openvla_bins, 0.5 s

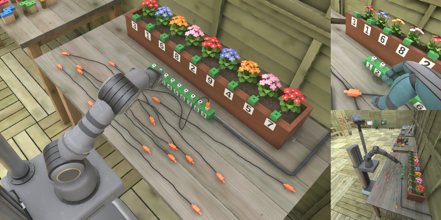R -58 -122 1289, -32 37 87, 60 -64 49, 39, tips 13 13 104, 18 65 105, 3 65 105. Base. Camera 1035, 0 -61 -79

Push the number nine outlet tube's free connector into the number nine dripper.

113 134 157 123 104 73 124 128 128 128 128 128 128 128 128 128 128 128 128
